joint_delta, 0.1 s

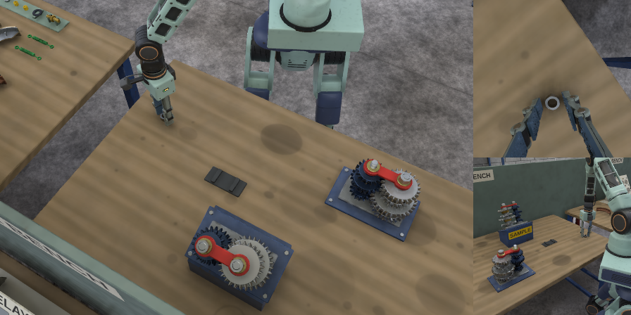R joints 39 44 -23 107 28 34 -30, 292 -398 24, 1 0 -100, -76 -65 -1, 40. Torso joints 381. Base. Camera 1111 -132 1131, -52 -3 -85, -6 100 0

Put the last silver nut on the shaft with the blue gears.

R500500500500500500500473 B500500500
